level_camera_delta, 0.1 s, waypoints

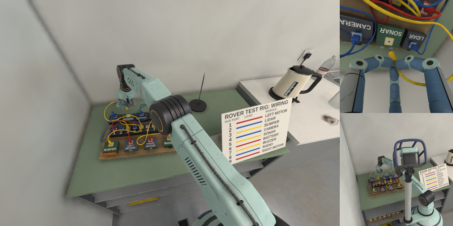R -275 551 582, -30 95 12, -94 -31 11, 5, tips 0 -15 138, 8 1 132, -8 0 133. Base. Camera 1554, 0 73 68, 100 0 0

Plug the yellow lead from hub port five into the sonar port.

R494544502500500501495t500502499i492498494m508499495 B501501500
